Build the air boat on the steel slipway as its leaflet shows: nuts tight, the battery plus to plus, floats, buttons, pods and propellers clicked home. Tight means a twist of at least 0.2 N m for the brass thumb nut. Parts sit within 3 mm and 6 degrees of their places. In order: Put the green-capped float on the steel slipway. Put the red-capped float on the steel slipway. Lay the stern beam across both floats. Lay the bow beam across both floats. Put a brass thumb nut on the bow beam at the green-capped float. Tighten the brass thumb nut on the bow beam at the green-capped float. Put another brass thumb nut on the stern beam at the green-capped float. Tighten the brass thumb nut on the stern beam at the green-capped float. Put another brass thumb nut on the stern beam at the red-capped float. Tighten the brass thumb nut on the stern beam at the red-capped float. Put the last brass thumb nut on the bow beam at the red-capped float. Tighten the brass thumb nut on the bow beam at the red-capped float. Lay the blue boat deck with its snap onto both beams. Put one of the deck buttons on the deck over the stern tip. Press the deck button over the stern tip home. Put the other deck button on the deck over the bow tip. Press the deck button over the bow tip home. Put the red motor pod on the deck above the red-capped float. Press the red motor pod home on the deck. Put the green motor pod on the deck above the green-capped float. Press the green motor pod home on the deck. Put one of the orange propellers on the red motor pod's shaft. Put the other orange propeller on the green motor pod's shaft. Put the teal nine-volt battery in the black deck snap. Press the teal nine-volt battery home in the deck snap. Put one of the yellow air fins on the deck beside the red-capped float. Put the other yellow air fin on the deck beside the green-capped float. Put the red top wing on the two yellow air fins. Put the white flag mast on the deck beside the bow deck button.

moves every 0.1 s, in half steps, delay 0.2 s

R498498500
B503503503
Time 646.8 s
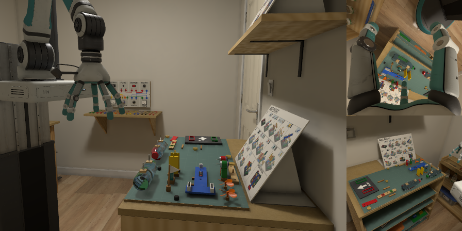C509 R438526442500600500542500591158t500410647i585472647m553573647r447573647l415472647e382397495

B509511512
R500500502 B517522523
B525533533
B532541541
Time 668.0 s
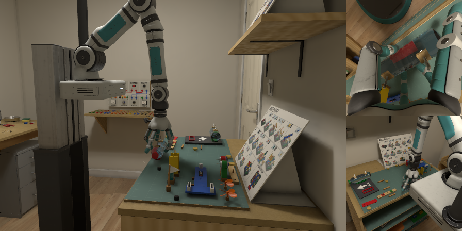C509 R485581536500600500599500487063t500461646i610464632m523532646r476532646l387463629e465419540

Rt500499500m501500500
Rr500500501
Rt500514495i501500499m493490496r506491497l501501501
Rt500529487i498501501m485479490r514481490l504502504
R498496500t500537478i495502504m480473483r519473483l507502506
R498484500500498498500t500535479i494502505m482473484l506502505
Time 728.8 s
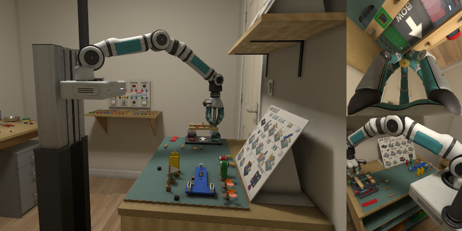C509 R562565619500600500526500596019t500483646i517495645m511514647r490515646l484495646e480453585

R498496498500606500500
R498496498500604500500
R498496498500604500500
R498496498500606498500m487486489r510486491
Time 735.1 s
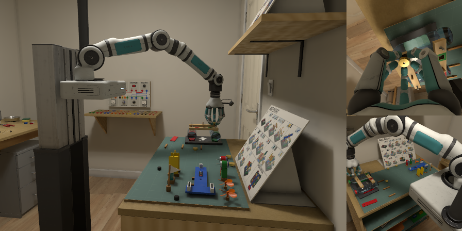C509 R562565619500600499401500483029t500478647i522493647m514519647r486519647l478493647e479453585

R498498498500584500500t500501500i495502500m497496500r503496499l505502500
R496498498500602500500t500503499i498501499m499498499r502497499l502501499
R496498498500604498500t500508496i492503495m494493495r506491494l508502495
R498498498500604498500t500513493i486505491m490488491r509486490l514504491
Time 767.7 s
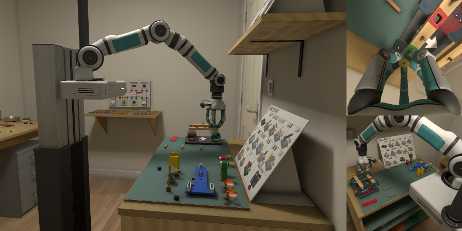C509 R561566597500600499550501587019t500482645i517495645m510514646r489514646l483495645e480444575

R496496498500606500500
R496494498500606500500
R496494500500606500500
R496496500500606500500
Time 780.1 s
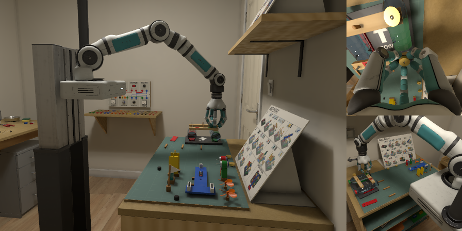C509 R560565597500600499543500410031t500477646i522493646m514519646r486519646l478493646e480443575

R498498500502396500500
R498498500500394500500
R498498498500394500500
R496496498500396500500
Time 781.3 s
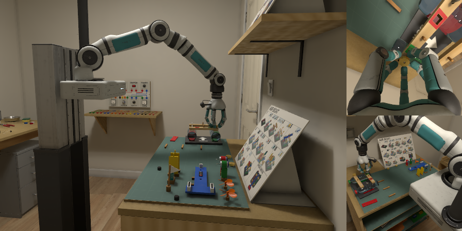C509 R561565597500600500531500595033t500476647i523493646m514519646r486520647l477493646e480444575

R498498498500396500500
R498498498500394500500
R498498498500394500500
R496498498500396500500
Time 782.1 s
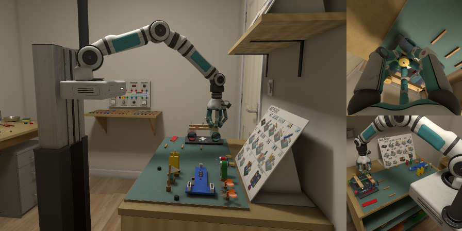C509 R560565597500600499404500530033t500476647i523493646m514519646r486520647l477493646e480443575

hold
hold
hold
hold
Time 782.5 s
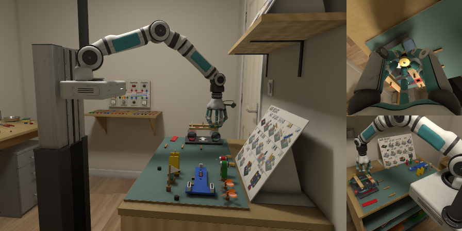C509 R561565597500600500400500494033t500476647i523493646m514519646r486520647l477493646e480444575

R496498498
R496500498
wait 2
Rt500501500
Rt500504500i497501500m498498501r503497500l503501500
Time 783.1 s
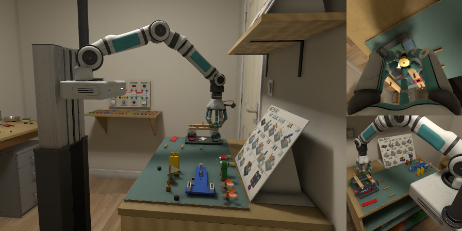C509 R560565597500600500400500495033t500476647i523493646m514519646r486520647l477493646e480444575

Rt500506500i496501500m498497501r503496500l504501500
Rt500506500i495501500m497496500r503496500l505501500
R498498498500508500500t500505500i495501500m497495500r503495500l505501500
R498498498500544500500t500501500i495501500m497495500r503496500l505501500
R496498498500582500500t500504498i497501498m498497498r503496498l503501498
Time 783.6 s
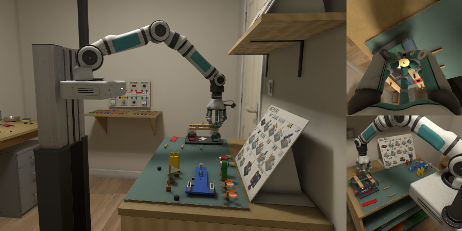C509 R560565597500600500400500495024t500481647i519494647m512516647r488516647l481494647e480444575

R496498498500602500500t500509495i491504494m493492493r506491493l509503494
R498498498500606500500t500514492i485506490m490488490r509486489l515505490
R496498498498604500500t500514492i484506490m489487490r510485489l516505490
R496496500498604498500m490487491l515505491
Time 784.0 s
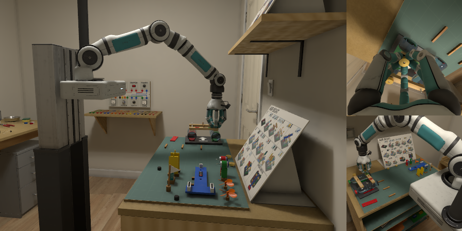C509 R560565597500600500416500554020t500482647i517494646m511514646r490515646l483494646e480444575

R496496500500606498500i485504491
R496496498500606500500
R496496498500606500500
R498496498500606500500
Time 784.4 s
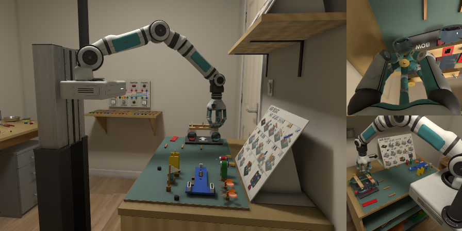C509 R560565597500600500479500598019t500483646i517495645m510514646r490515646l483494645e480443575

R498494498500604500500
R496496498500604498500
R496496500500606498500
R498494500500606500500
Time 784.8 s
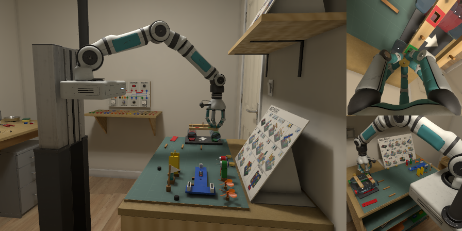C509 R560566597500600499555501584019t500483646i517495645m510514646r490515646l483494645e480444575

R498496498502606500500
R496496498500604498500
R496494498500604500500
R498494498500606500500
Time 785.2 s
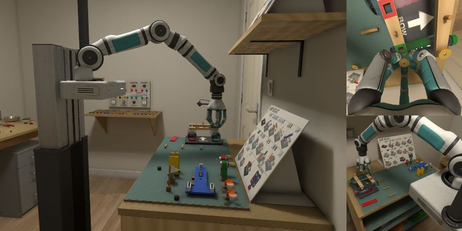C509 R560566597500600500598500519019t500483646i517495645m511514646r490515646l484494645e480444575

R498496498500606498500
R496494498500606498500
R496494498500606500500
R498496498500604500500i484503492r509484490l514505492
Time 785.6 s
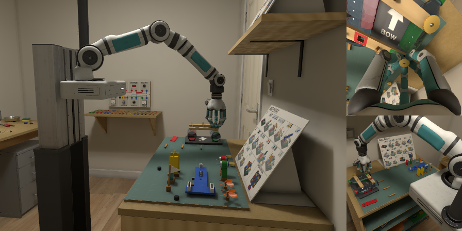C509 R560566597500600499582500443019t500483646i517495645m511514646r490515646l484495645e480444575

R498494498500604498500
R496494498500606498500
R498496498500606500500
R498496498500606500500
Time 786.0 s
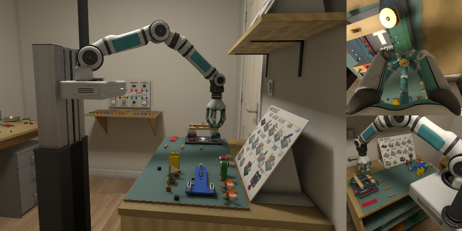C509 R560565597500600499518499402019t500483646i517494646m511514646r490514646l484495645e480444575

R496494498500606498500
R496494498500604498500
R496496498500604500500
R496496498500578500500
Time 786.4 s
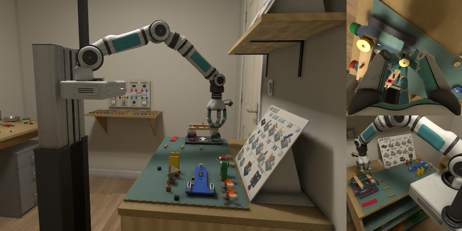C509 R560565597500600500442500419019t500483646i517494646m511514646r489514646l484495645e480444575

R496494498500536500500
hold
Ri484504490m489488491r510486490l514504492
Ri485504491
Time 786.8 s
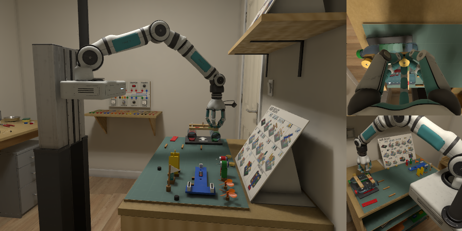C509 R560566597500600500412500453019t500482646i517494646m511514646r489514646l483495645e480444575

Rt500506497i492502496m495494496r505493496l507502497
Rt500499500i500500501m501500500r500499500l500501500
Ri501500500r499500500l499500500
Rm501501500r499500500
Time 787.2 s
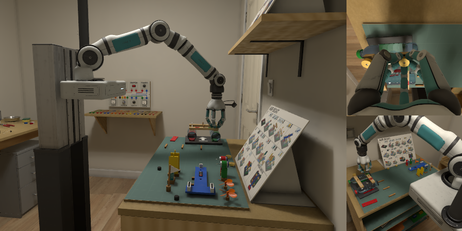C509 R560565597500600500412500452020t500482647i517494646m511514646r489514646l483494646e480444575

R498498498500474500500t500500499i500500499r499501499l500500499
R498498498500430500500t500499499i501500499m501501499l499500499
R498498500500404500500t500496499i504498499m502503499r498504499l496499499
R498498500500396500500t500496500i504498500m502503500r498503500l496500500
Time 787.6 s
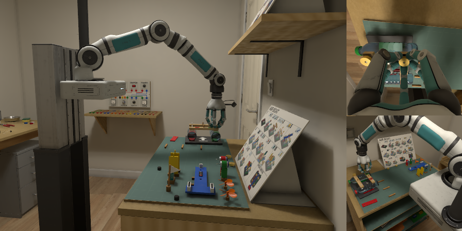C509 R560565597500600499420500440023t500480647i519494646m512515646r488516646l481493646e480444575

R498498498500396500500
R496496498500396500500m501502501
R496496498500396500500r499501501l499500501
R498498498500396500500
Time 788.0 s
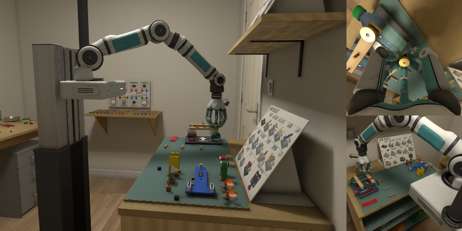C509 R560565597500600499486499401030t500476646i523492646m514518646r486518646l478493646e480444575

R498498498500396502500
R498498498500396502500m500501500r500501500
R498498498502396500500
R496498498502396500500
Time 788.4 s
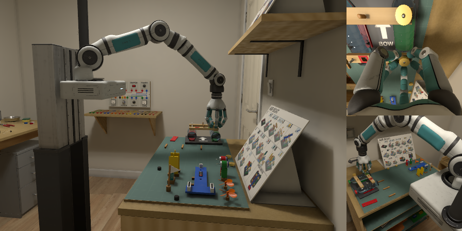C509 R560565597500600499560499420032t500476646i523492646m514519646r486519647l477493646e480444575

R496496498500396500500
R498496500500396500500
R498498500500396500500
R498498498500396500500
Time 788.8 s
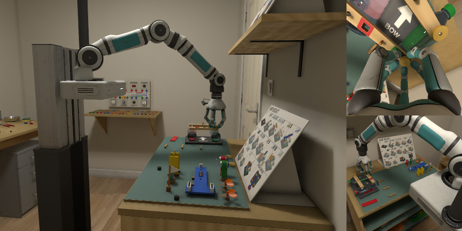C509 R560565597500600500599500486033t500476646i523492646m514520646r486520646l477493646e480443575

R498498498500396500500
R498498498500396500500
R496498498500396500500
R496496500500398500500
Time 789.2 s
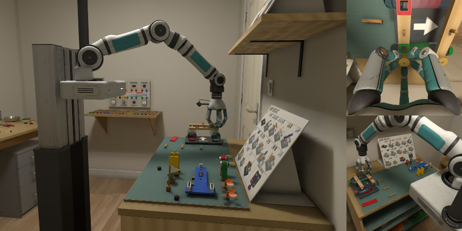C509 R561565597500600500580500560033t500476646i523492646m514520646r486520646l477493646e480444575

R498496500500398500500
R498498498500396500500
R498498498500396500500
R498498498500396500500
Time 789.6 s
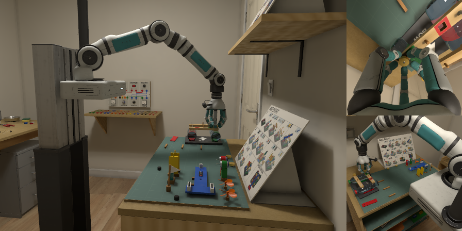C509 R560565597500600500515500599033t500476646i523492646m514520646r486520646l477493646e480444575

R496498498500396500500
R496498498500396500500
R498496498500396500500
R498496500500396500500
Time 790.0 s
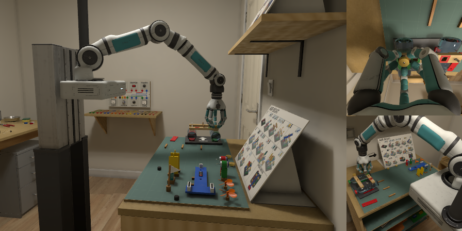C509 R560565597500600500440500580033t500476646i523492646m514520646r486520646l477493646e480444575

R498498500500424500500
R498498498500466500500
hold
hold
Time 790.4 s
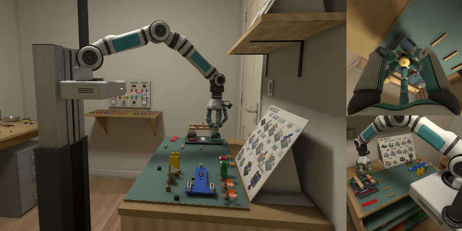C509 R560565597500600499404500529033t500476646i523492646m514520646r486520646l477493646e480444575

hold
Rt500503500i498501500m498498500r502497500l503501500
Rt500505500i497502500m498497500r503496500l505501500
Ri496502500m498497500
R496496498500506500500t500505500i496501500m498497500r503496500l505501500
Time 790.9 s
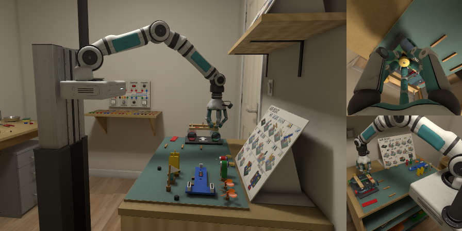C509 R561565597500600499404500529030t500477646i522492646m514519646r486519647l478493647e480444575

R496496498500540500500t500504500i496501500m498497500r503496500l505502500
R496498500500578498500t500499500i496501500m498497500l501500500
R496498498500596498500t500502499i499500500m500499500r501498499l502500499
R496498498500598500500t500507496i493503496m496495496r504493495l509502495
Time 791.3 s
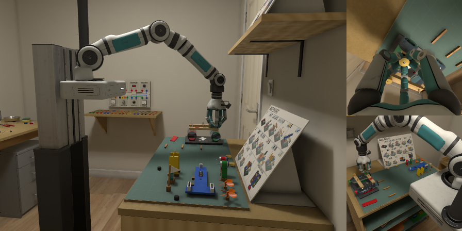C509 R561565597500600499412500548022t500481647i518494647m512516647r489516647l482495648e480444575

R498500498500598500500t500512494i487505492m492490493r508488492l516505491
R498498498500598500500t500514492i483507489m490487490r510484489l520506488
R496496498500598500500t500513493l519505489
R496498498500598498500
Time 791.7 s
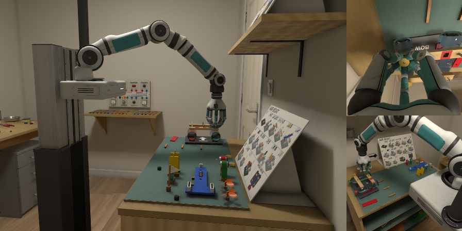C509 R560565597500600499467501595019t500482646i517494646m511514646r491515646l483495646e480444575

R496496500500600498500i485506491
R498496500500600500500t500512494r509483490
R498496498502598500500
R498496498500598500500
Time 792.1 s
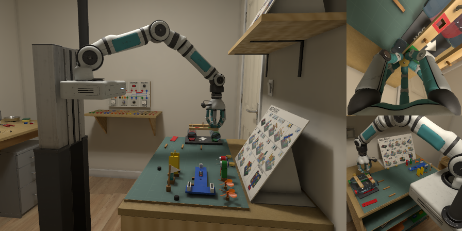C509 R560565597500600499540501591019t500483646i516494645m510514645r491515646l483495646e480443575

R496496498500598500500
R496496498500598498500
R498496498500600498500
R498496500500600500500
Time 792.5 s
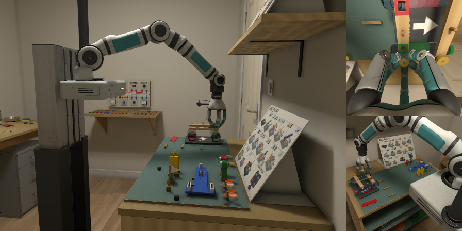C509 R560565597500600499591500540019t500483646i516494645m510514645r490515647l483495646e480444575

R498496498502598500500t500509495i490506494m494492495r505487492l512503493
R496496498502594498500
R496496498500580500500
R498496500500566500500i489507493m491492494r504485492l513502493
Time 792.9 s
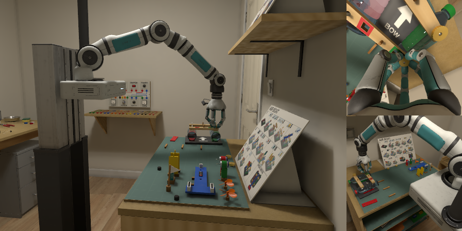C509 R560565597500600500595500468019t500483646i517493646m511514645r491515646l483495646e480444575

R498496500500558500500t500511495i487508492m489491493r504483491l515502492
R498496500500556498500t500512494i485508491m488490492r505481490l517501491
R498496498500556498500t500513493i485509490m487489491r505481489l518501490
R498496498500556500500r505480489
